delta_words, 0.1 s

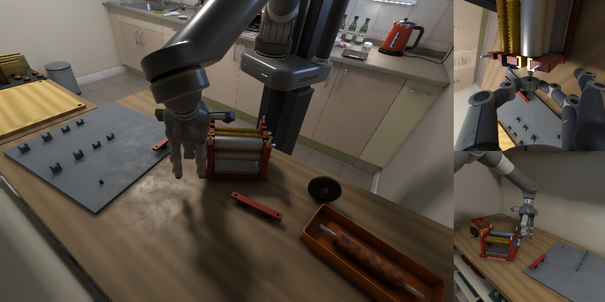R -69 364 472, 0 85 53, -1 53 -85, 30, tips 0 -27 175, 30 95 176, 0 26 177, -30 99 175. Base. Camera 480, 4 65 76, 100 -7 0

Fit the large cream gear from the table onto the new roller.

R right 6 down 2 away 1 close 15t500528488i500500500m500458479r500500500 B500500500
